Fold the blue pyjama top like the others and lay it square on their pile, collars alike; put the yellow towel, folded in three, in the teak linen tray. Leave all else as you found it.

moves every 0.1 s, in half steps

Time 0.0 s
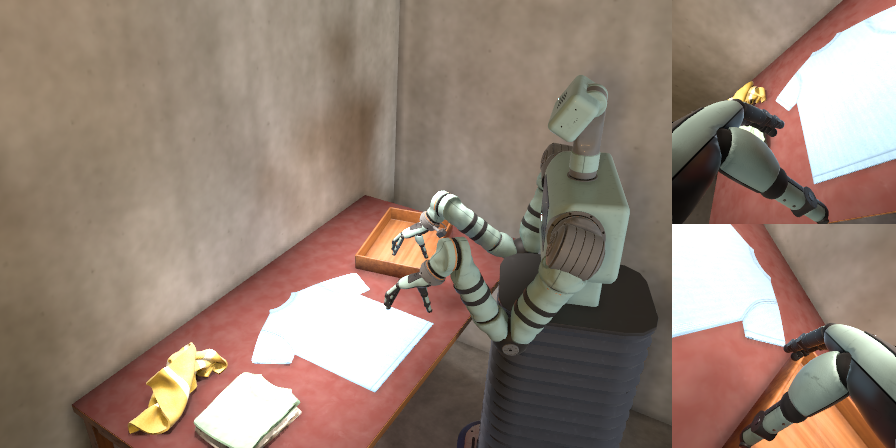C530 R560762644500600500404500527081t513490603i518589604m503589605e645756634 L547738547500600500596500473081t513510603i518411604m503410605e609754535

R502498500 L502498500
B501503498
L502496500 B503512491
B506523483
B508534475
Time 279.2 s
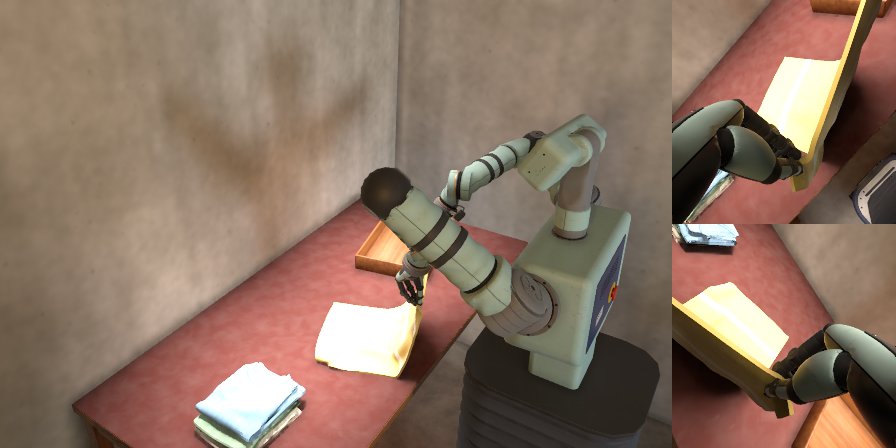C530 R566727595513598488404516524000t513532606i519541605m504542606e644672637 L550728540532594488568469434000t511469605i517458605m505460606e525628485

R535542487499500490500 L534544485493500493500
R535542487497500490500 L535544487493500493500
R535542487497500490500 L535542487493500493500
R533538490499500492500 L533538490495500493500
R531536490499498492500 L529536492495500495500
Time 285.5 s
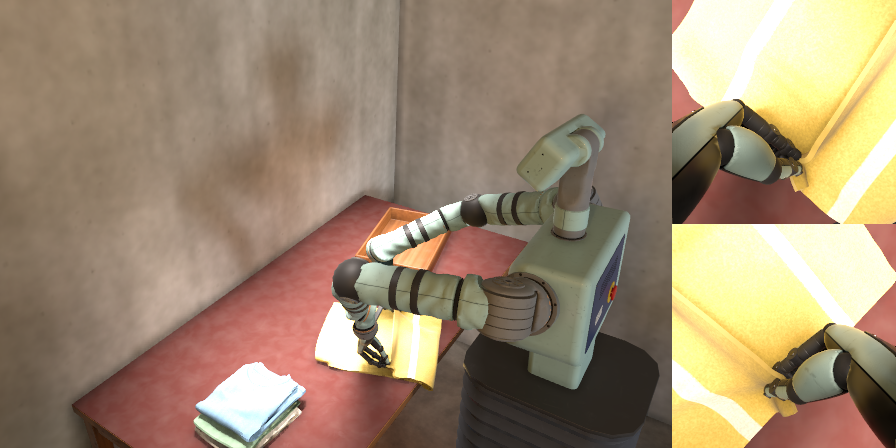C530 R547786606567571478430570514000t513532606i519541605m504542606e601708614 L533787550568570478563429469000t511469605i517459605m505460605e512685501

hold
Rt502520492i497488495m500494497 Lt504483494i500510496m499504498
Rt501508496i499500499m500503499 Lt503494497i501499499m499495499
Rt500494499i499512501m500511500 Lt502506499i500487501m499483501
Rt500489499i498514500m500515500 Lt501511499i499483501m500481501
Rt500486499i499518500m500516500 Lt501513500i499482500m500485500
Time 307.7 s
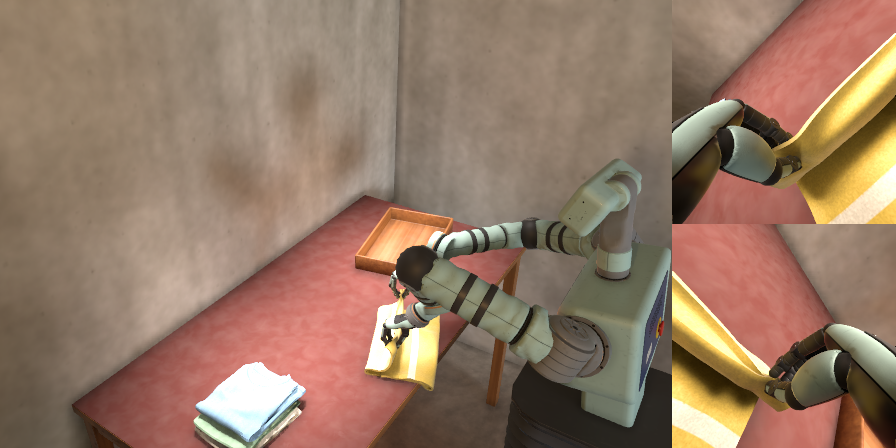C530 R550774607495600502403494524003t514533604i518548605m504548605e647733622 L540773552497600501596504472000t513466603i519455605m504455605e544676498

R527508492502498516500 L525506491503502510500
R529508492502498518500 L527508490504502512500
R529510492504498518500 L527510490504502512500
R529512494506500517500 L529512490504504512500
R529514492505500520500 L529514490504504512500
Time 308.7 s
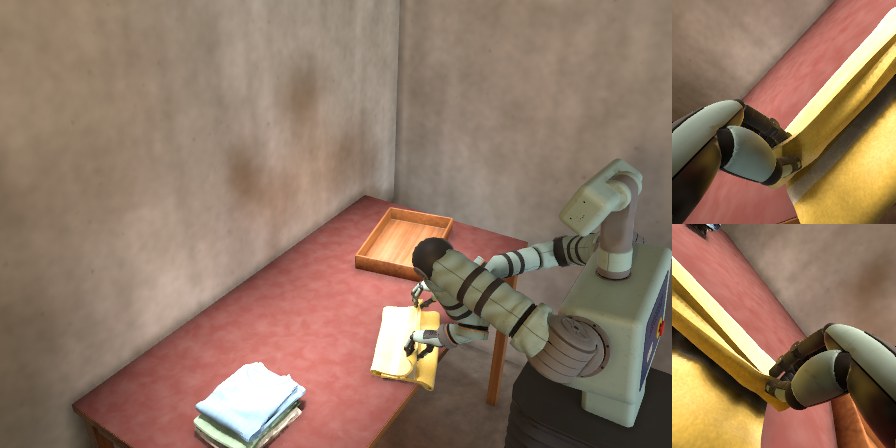C530 R564782604462592508410461520002t514534603i518549605m504548605e672748620 L554781548476597509591526467000t513466603i519454605m504455605e555682515

R518514496504500514500 L517514494503502508500e539508537
R514510496504498512500 L513510494503502506500e532508528
R507506495 L507506495e518506516
R504500498 L501500496500500502500
hold
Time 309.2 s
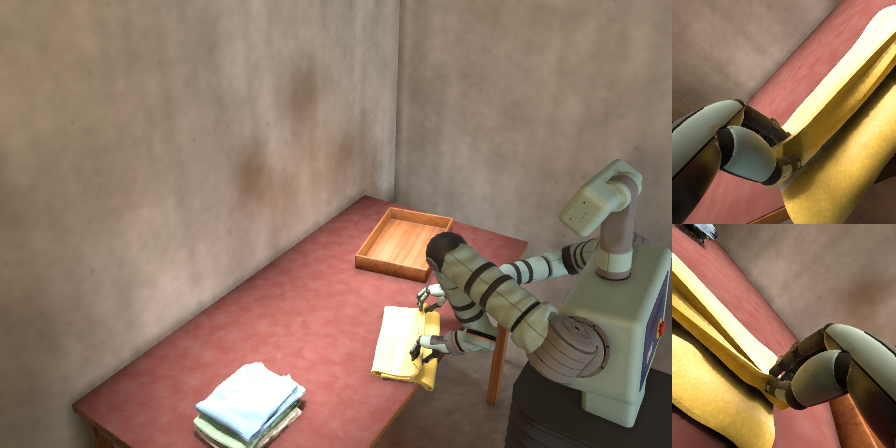C530 R567785604454588510413453518002t514534603i518549605m504548605e678753617 L556784548471595511589531466000t513466603i519454605m504455605e563683522

hold
hold
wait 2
R500496498t500511495i499489496m500497498 L500496498t502489495i498509496m500504498
R500494498t500501499i499498499m500503500 Lt501499499i498500499m500496500
Rt499489501i500507500m500509500 Lt500511501i499490500m500488500
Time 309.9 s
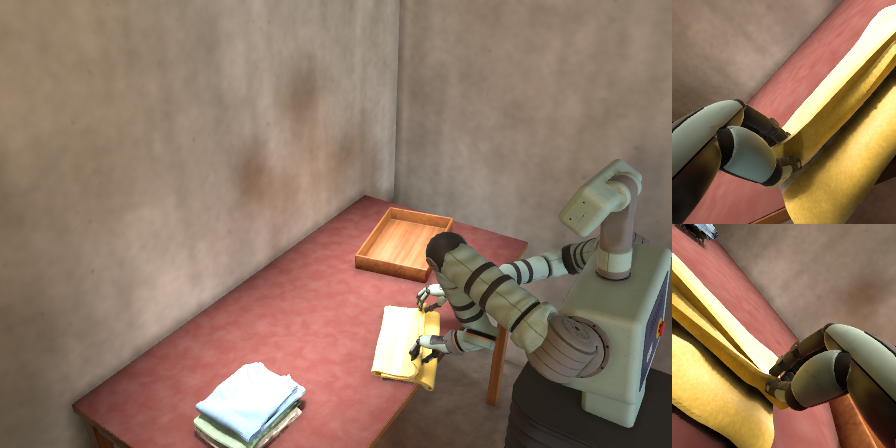C530 R567784604455589510413453518005t514533603i518549605m503550605e678753617 L556784548471595511589531466001t512466603i519453605m504453605e563683522

R500492498t499485502i500511500m500510501 L501496496t500515501i499487500m500488500
Rt499485501i500512500m500509500 L501494496t500516501i499486500m500488500
R501494496t499491500i500507500m500505500 L500494498t500509500i499493500m500494500
Rt500497500i500502500m500502500 Lt500503500
R500496498
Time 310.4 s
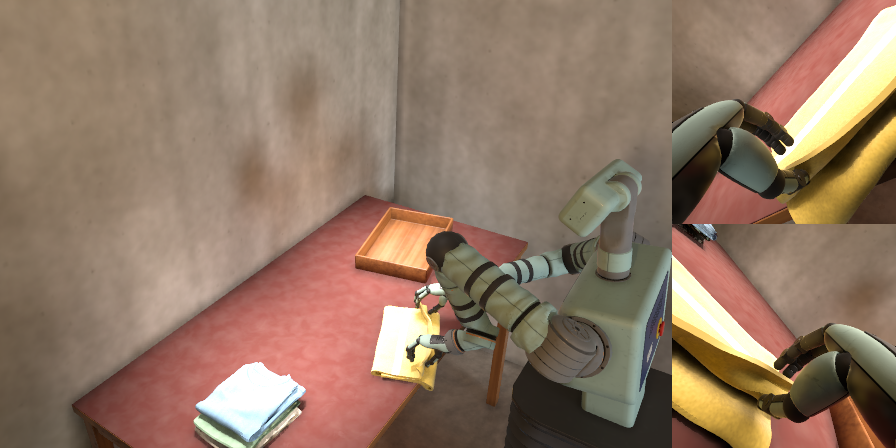C530 R567784604454588510413453518030t513518604i518561605m503560605e678752617 L556783548471595511589531466029t513481604i517440605m504440605e563683522

Ri500499500
Rm500499500
hold
hold
R499496496
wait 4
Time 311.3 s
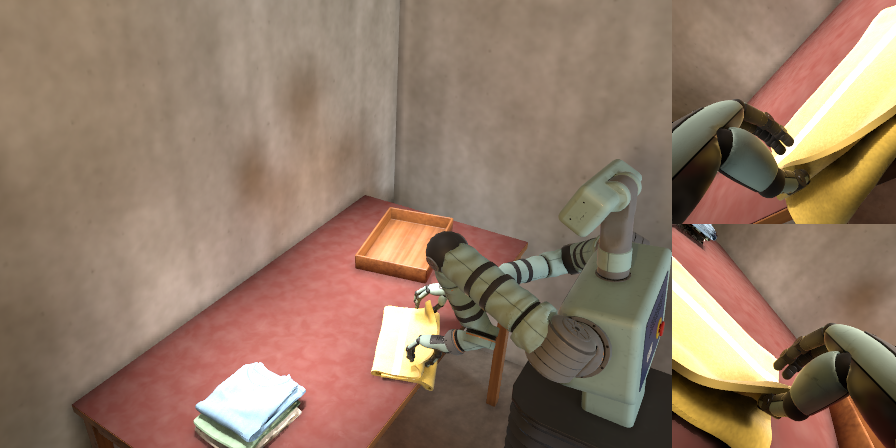C530 R567784604454589510413453518029t513519605i518560605m503559605e678752617 L556783548471595511589531466028t513481604i517440605m504440605e563683522

B499499500
hold
hold
B499500500
hold
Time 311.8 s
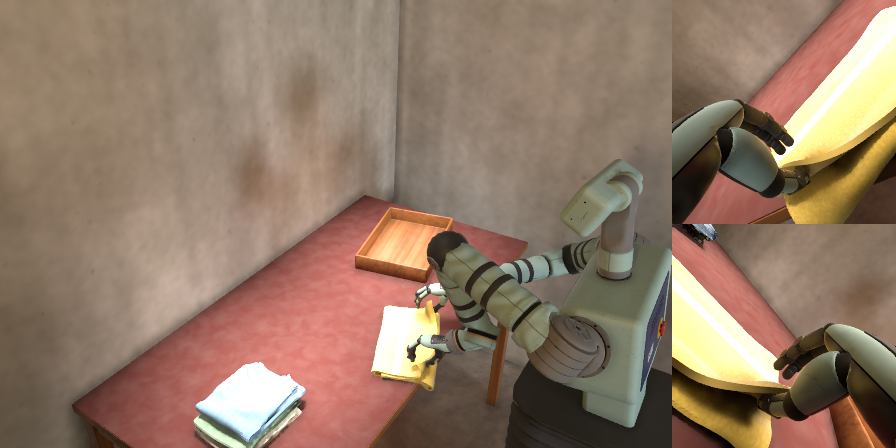C530 R567784604454589510413453518029t513519605i518560605m503559605e678752617 L557783548471595511589531466028t513481604i517440605m504440605e563683522

B499500500
B498500500
B498499500
B498499500
B498499500
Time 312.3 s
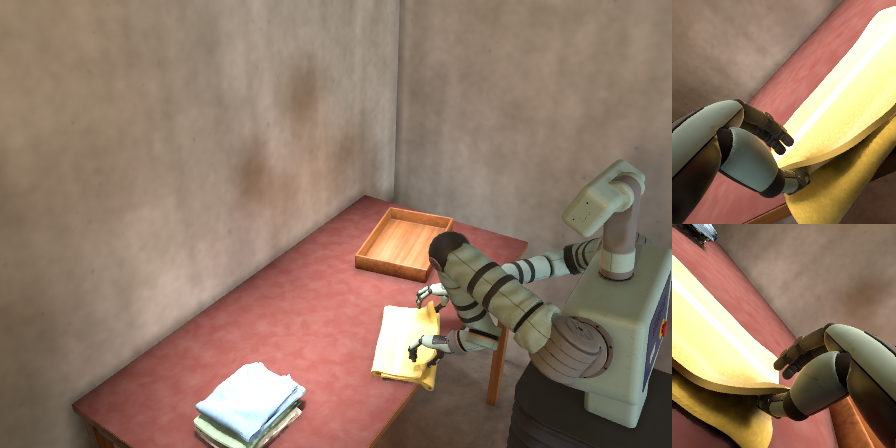C530 R568784603454588510413453518029t513519605i518560605m503559605e679752617 L558783547471595511589531466028t513481604i517440605m504440605e564683522

B497499500
B497499500
B497498500
B496498500
B496499500
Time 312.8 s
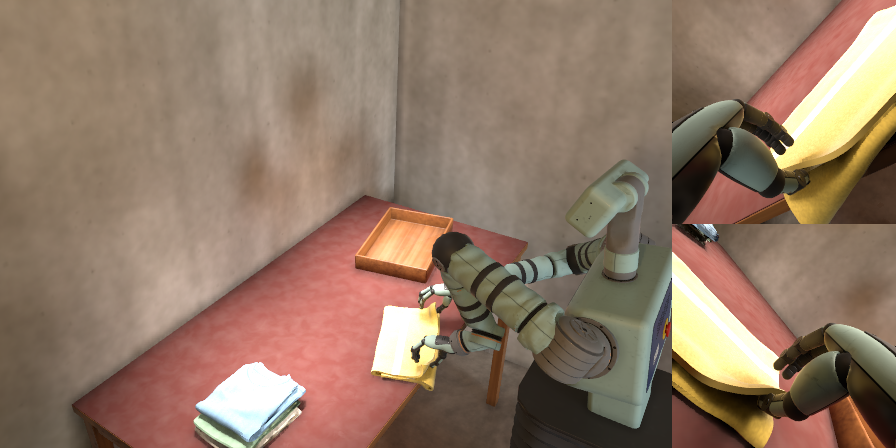C530 R570784603454589510413453518029t513519605i518560605m503559605e681752617 L560783547471595511589531466028t513481604i517440605m504440605e566683521

B496499500
B496498500
B496498500
B496498500
B495498500
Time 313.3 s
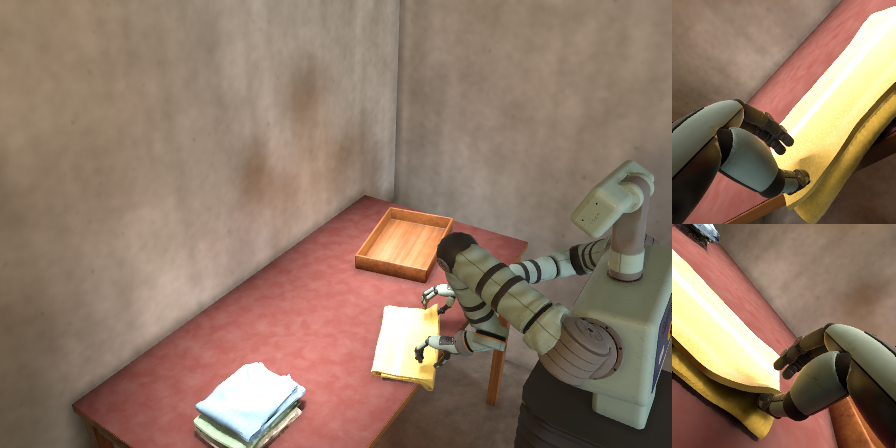C530 R572784602454589510413453518029t513519605i518560605m503559605e683752616 L562783546471595511589531466028t513481604i517440605m504440605e568683521

B495498500
B495498500
B495498500
B495498500
B495498500
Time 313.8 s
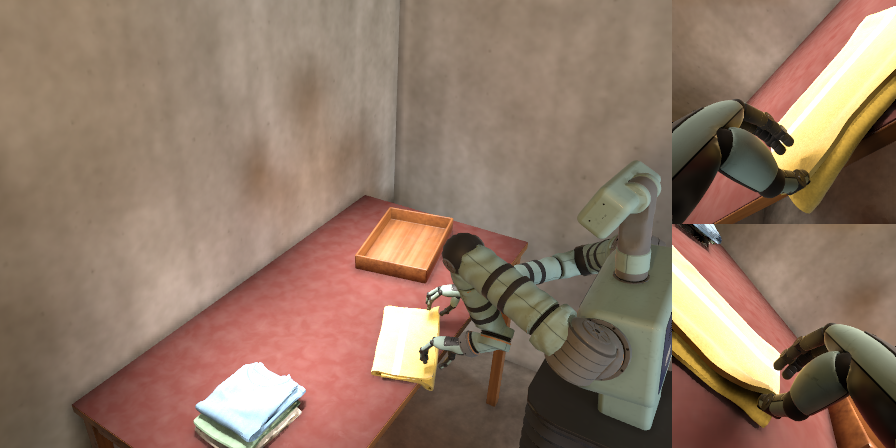C530 R575784601454589510413453518029t513519605i518560605m503559605e686752615 L565783546471595511589531466028t513481604i517440605m504440605e571683520

B495498500
B495498500
B495498500
B496498500
B496498500
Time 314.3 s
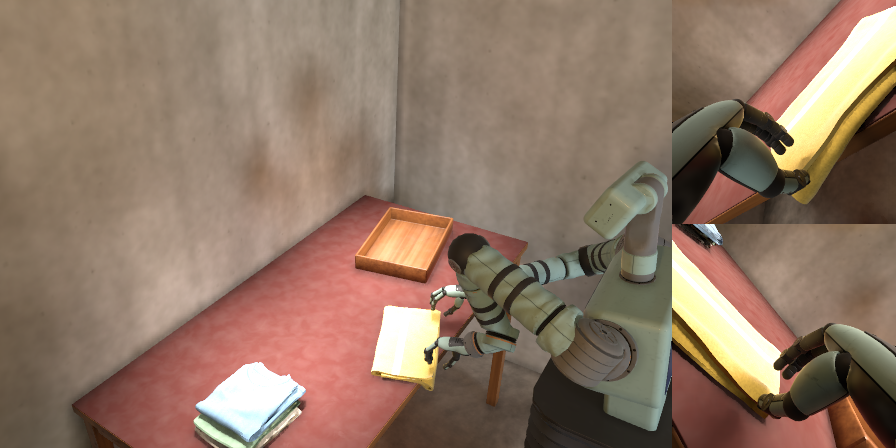C530 R578783601454588510413453518029t513519605i518560605m503559605e689752615 L568783545471595511589531466028t513481604i517440605m504440605e574683519

B495498500
B495498501
R501496496 B496498501
B496498500
B496498500
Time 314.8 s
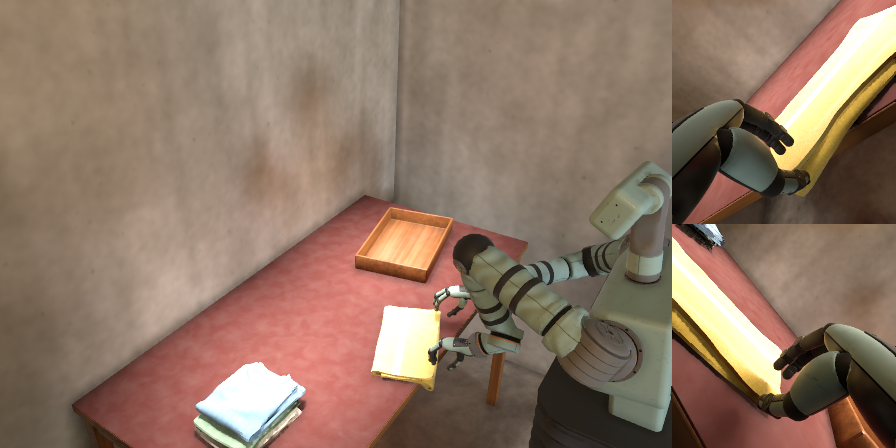C530 R581784600454589510413453518029t513519605i518560605m503559605e691752614 L570783544471595511589531466028t513481604i517440605m504440605e577683519

B496499500
B496499500
B497498500
B497499500
B497499500
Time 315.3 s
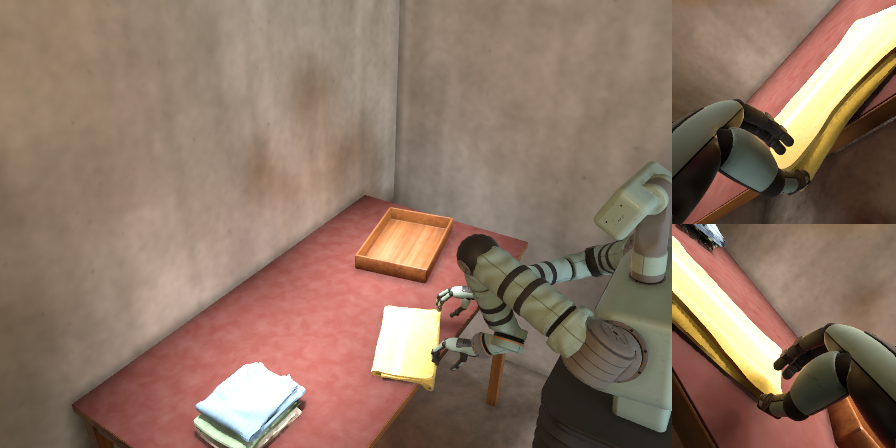C530 R583784600454589510413453518029t513519605i518560605m503559605e693752614 L572783544471595511589531466028t513481604i517440605m504440605e579683518

hold
B498499500
hold
B498499500
hold
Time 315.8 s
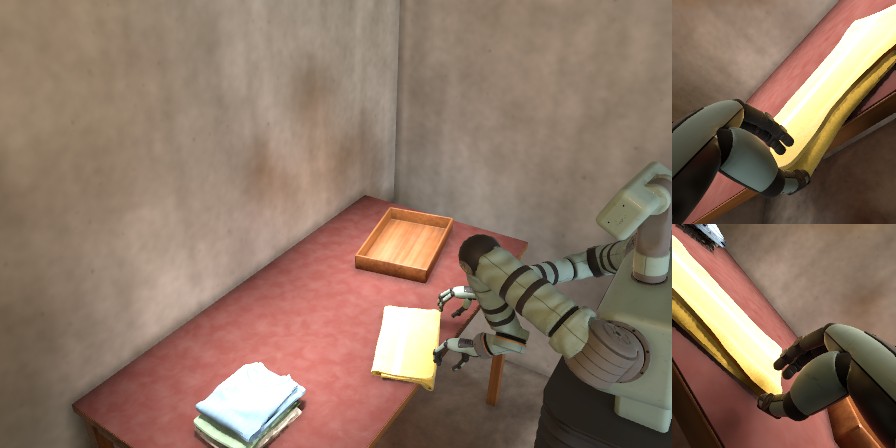C530 R584784599454589510413453518029t513519605i518560605m503559605e695752613 L573783544471595511589531466028t513481604i517440605m504440605e580683518

hold
hold
B499500500
B495498500
B490496500
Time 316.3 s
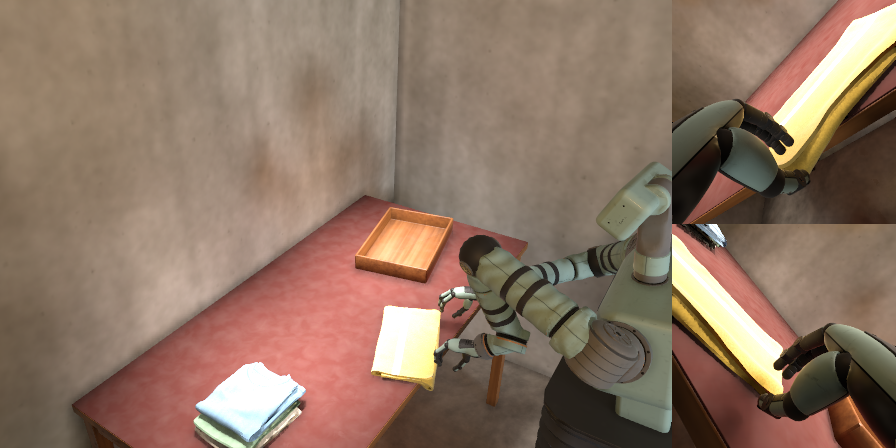C530 R585784599455589510413454518029t513519605i518560605m503559605e696753613 L574784543471595511589531466028t513481604i517440605m504440605e581683518

B491496500
hold
hold
hold
R496498499500500500500
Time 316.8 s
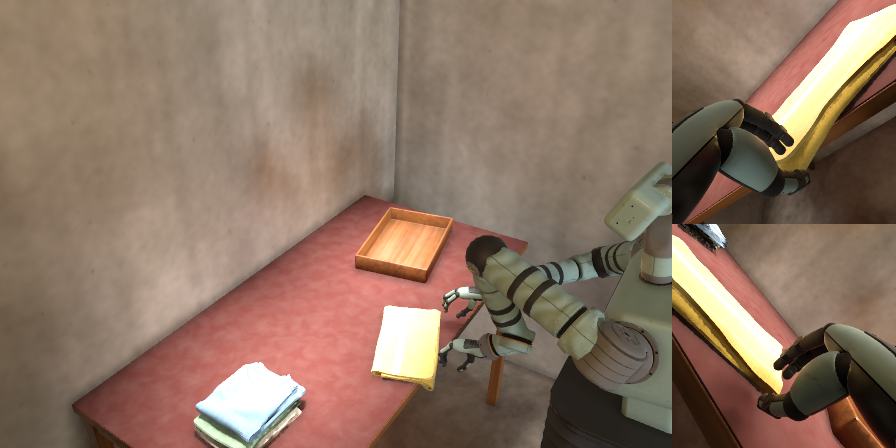C530 R587784599455589510413454518029t513519605i518560605m503559605e698753612 L576784543471595511589531466028t513481604i517440605m504440605e583683517

hold
hold
hold
hold
hold
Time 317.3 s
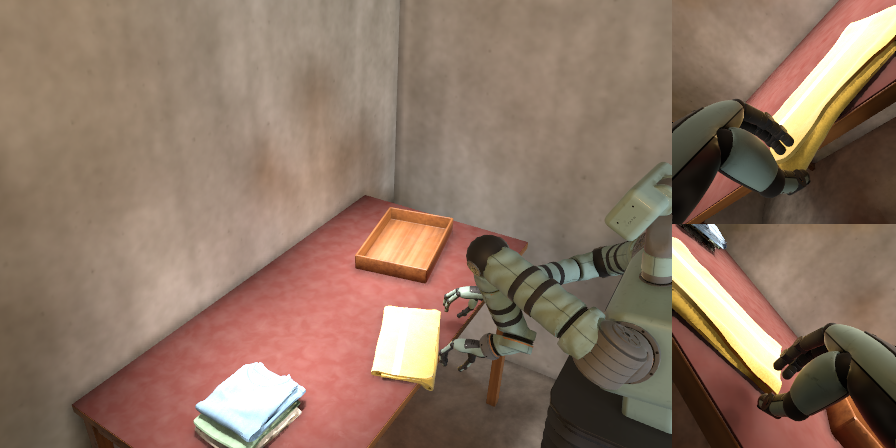C530 R587783599454588510414453518029t513519605i518560605m503559605e698753612 L577783543471595511589531466028t513481604i517440605m504440605e583683517

hold
R498488496499500494500t500495500i500505500m500506500 L498488496499500496500t500507500i501494500m500494500
R493476495498500488500t500489500i500511500m500511500 L495478495499498494500t500512500i501488500m500488500
R487472494496500484500t500485500i500515500m500515500 L489474493499498492500t500515500i500485500m500485500
R483472492495500480500 L483472492498498488500
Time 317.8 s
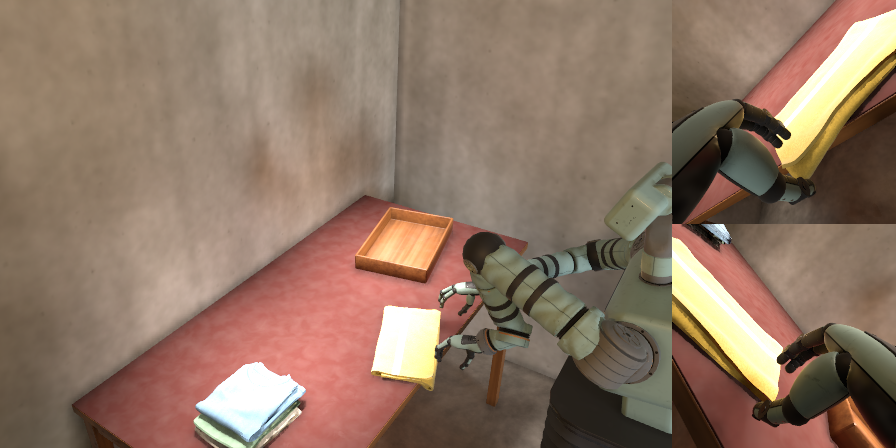C530 R585780598463592508410462519051t513508605i518571606m503571605e694748615 L575779542476597510591526467052t513493604i518428605m504428605e581679513

R479474493495500478500m500507500 L479474491496498484500
R475478491495502474500 L475480491496498484500i500498500
R468484488494500472500 L468486490496496482500
R462488487492500473500 L460490489493496481500
R458490485492500471500 L456492490493496479500
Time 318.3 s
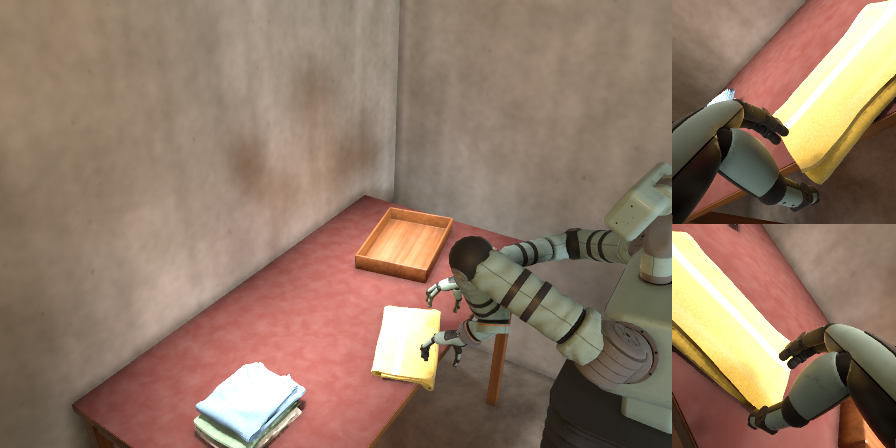C530 R578776596484599503404484521060t513503605i518575605m503576605e677739617 L568776540491599505594510468060t513497604i518424605m504424605e570672499

R456490484492500471500 L452494490493496479500
R453492482492500473500 L450494490493496479500
R456494484495500476500 L452494490493496481500
R460494485495500480500 L459496491496498482500e474514457
R468494488494500485500 L467496492496498486500e472522457
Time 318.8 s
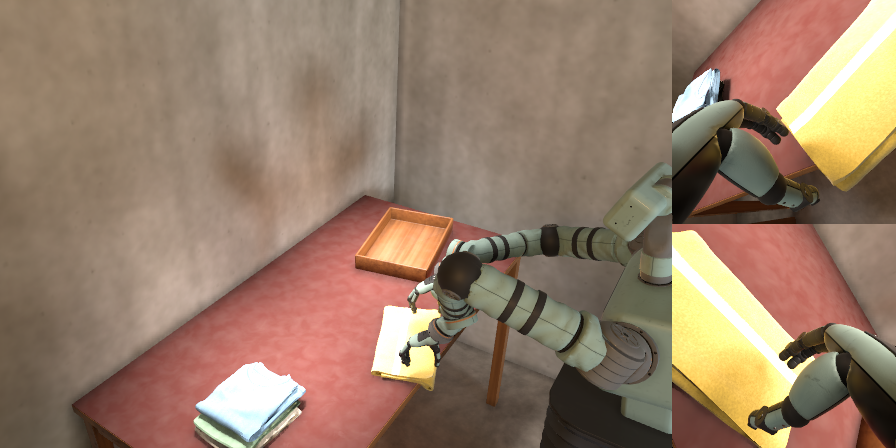C530 R567776591509600497403509521060t513503605i518575605m503576605e656732611 L556776537510599499595490472060t513497604i518424605m504424605e563672485

R483496492497500490500 L479496495499498492500e485516478
Le495508495
L504496499500500500500
hold
hold
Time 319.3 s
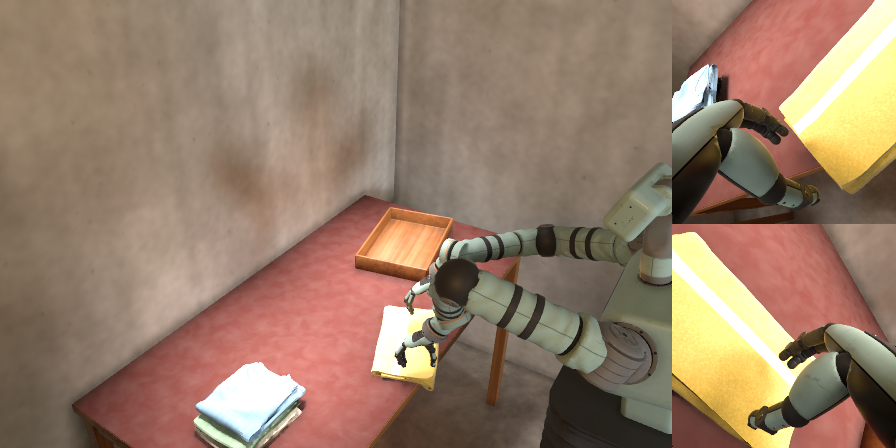C530 R564775590513599495403514521060t513503605i518575605m503576605e653731609 L553775537514599498595486472060t513497604i518424605m504424605e561674481

hold
hold
hold
hold
B504500500
B514500500
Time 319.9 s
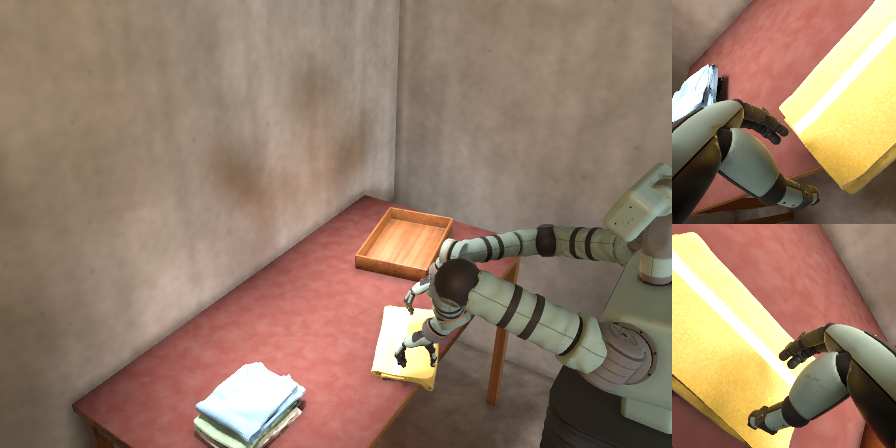C530 R564775590513599495403514521060t513503605i518575605m503576605e652731610 L553775537514599498595486472060t513497604i518424605m504424605e560674482

B528500499
B539500499
B545500499
B544500500
B536500500
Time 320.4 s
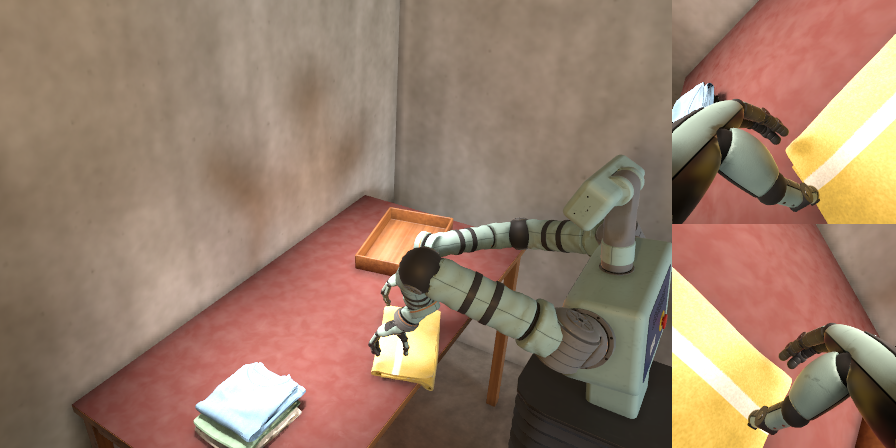C530 R546777604514599495403515521060t513503605i518575605m503576605e635731621 L535776550515599498595485472060t513497604i518424605m504424605e544674494

B524500499
hold
hold
hold
hold
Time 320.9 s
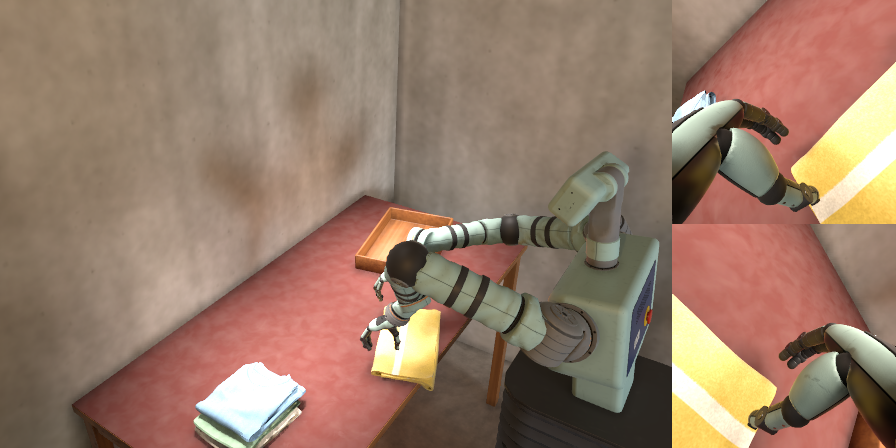C530 R544775606513599496403513521060t513503605i518575605m503576605e631731625 L532775553514599499595487472060t513497604i518424605m504424605e539673497

hold
hold
hold
hold
hold
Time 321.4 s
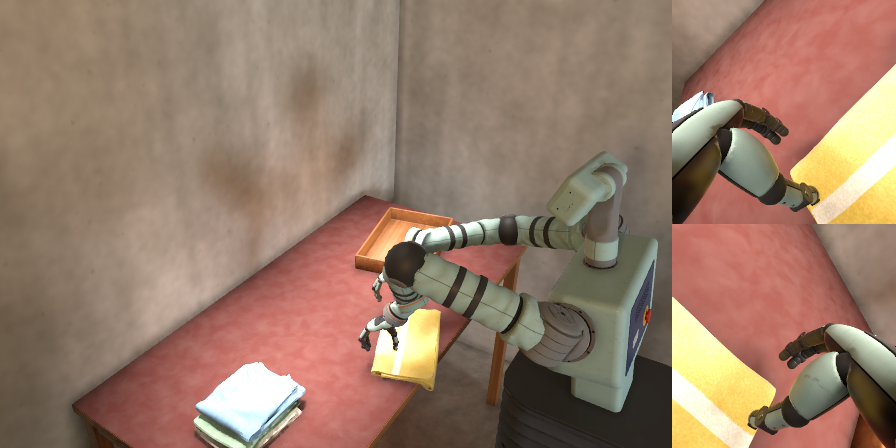C530 R542776607513599495403514521060t513503605i518575605m503576605e631731625 L531776553514599498595486472060t513497604i518424605m504424605e539674498

hold
R500506500 L500506500
R500516498 L500516500
R502522498 L502522500498498500500
R502524498502502498500 L502524500
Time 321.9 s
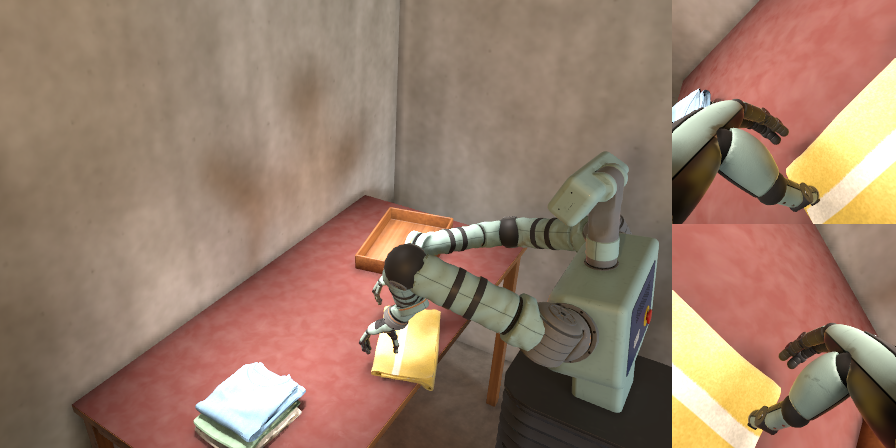C530 R543779606513599495403514521060t513503605i518575605m503576605e631733624 L531779553514599498595486473060t513497604i518424605m504424605e538676499

R504526498 L502526500
R504528498 L502530498498500498500
R502528498 L502528498
R502526498502500500500 L502526500
R502522498 L502522500500498500500
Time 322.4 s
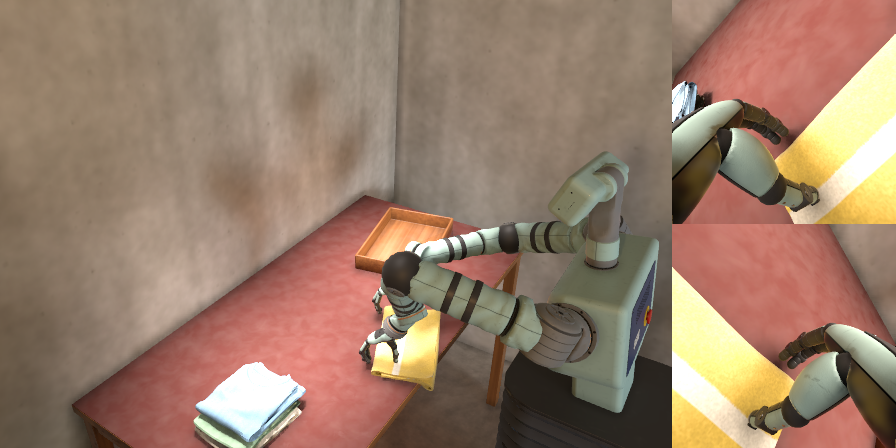C530 R543787606515599496404515522060t513503605i518575605m503576605e631736622 L531787553515599496595485473060t513497604i518424605m504424605e537683502

R502516498 L502516498
R502508498 L502508498
R502500498500500500500
hold
hold
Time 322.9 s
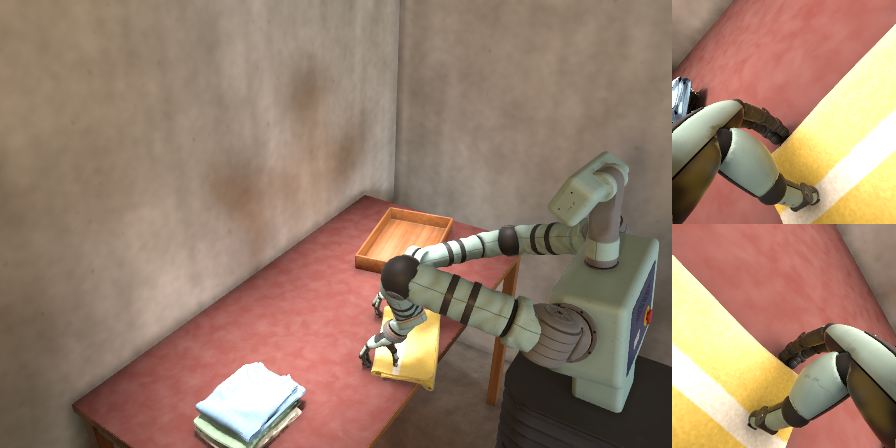C530 R543790606515599496404515522060t513503605i518575605m503576605e631738621 L531790553515599496595484474060t513497604i518424605m504424605e537685503

R508496497499500494500t500502500i500498500m500497500 L508498497497500494500t500496500i500504500m500503500
R514498496496500488500t500508500i500492500m500492500 L514498496496500488500t500490500i500509500m500508500
R516498496496500486500t500511500i500488500m500488500 L514498496496500488500t500488500i500513500m500512500
R516500496496500486500t500507500i500493500m500492500 L514498496496500488500t500494500i500503500m500502500
R510500497t500509499i500494499m500498499 Lt501486498i500509499m500504499
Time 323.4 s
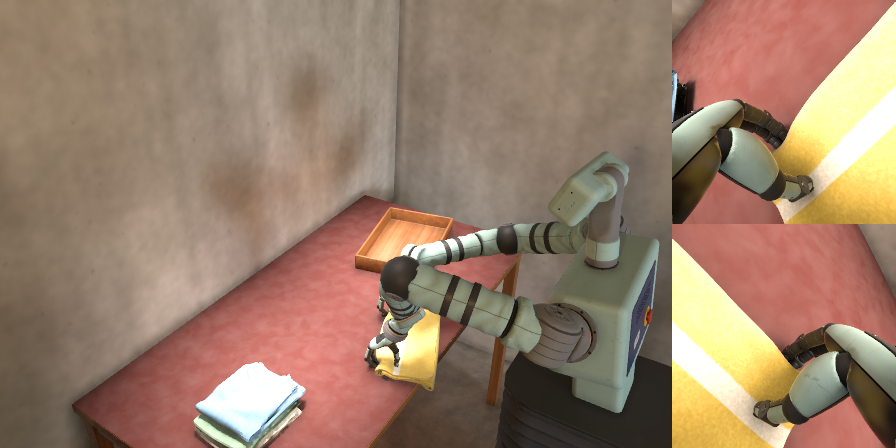C530 R546790605524597494406525522043t513511605i518567605m503566605e629736621 L534790553524597494594475475041t513487604i518434605m504433605e537685502

Rt501518496i500488498m500495498 Lt502477495i500514497m500506498
Rt502525494i500483497m500492498 Lt502476494i500516497m500509498
Rt502522494i499484497m500491498 Lt501482495i500513498m500509499
Rt501514497m500492499 Lt500493499i500506500m500506500
Rt500503500i500495500m500495500 Lt500499501i500502501
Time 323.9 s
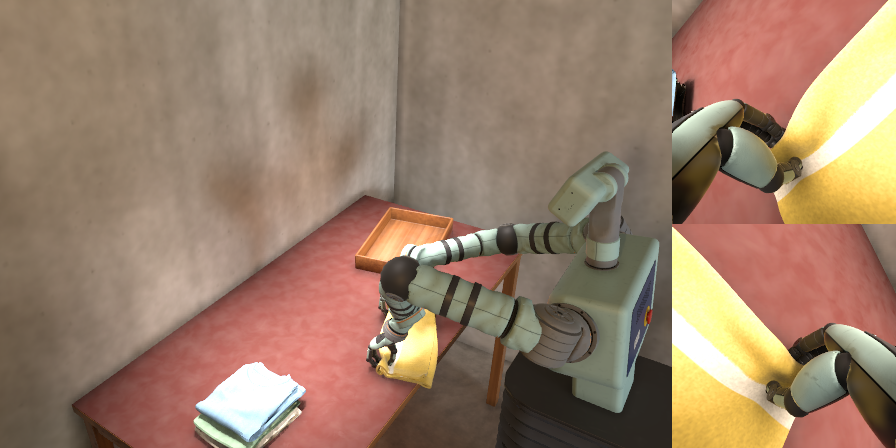C530 R546790605525597494406526522011t514532601i517553603m503557603e629736621 L534790553524597493593475475011t514469601i518447604m504442603e537685502

Rt500499501i500499501m500497501 Lt500501501i500501500m500502501
Rt500497502i500500501 Lt499502501i500501500
Rt499497502 Lt499503501
Rt500504500i500495499m500496500 Lt500496499i500504499m500503499
Rt501513496i500489497m500494499 Lt501488496i500509498m500506499
Rt501515495i500488497m500493499 Lt501485495i499510497
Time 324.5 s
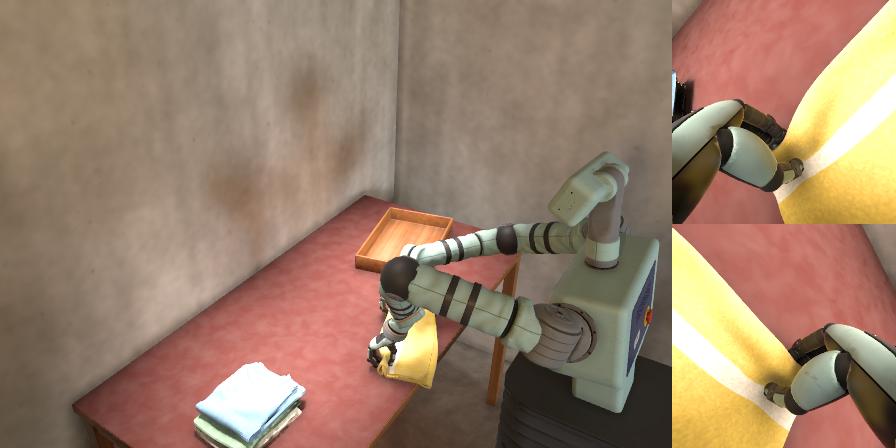C530 R546790605525597494406526521009t514531603i518551604m503553604e629736621 L534790553525597493593475475009t514469602i518449604m504446604e537685502

Rt501515494m500494498 Li499510497m500505499
Rt501515494i499489497 Lt501486495i499510497m500505499
Rt501516494m500495499 Lt501486495
Lm500505499
Ri500489496m501494499 Lt502485494i500511496m500506498
Rt501518493i500488496m501494498 Lt502484494
hold
Rt501518493
Rm500494498 Lm500506498
R504494499i500488495 L504494498500500498500
